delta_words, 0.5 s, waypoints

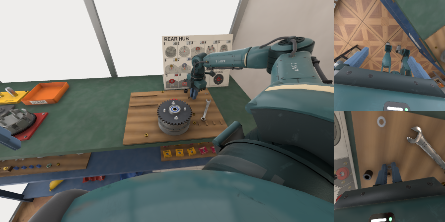R 152 463 557, 0 100 0, 46 0 -89, 14. L -353 224 86, 0 100 0, 79 0 62, 110. Base. Head -38 47. Camera 484, 0 73 69, 100 0 0

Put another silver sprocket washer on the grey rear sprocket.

R left 28 up 81 near 67 tipaway 0 close 14 L right 0 B500500500 E501500
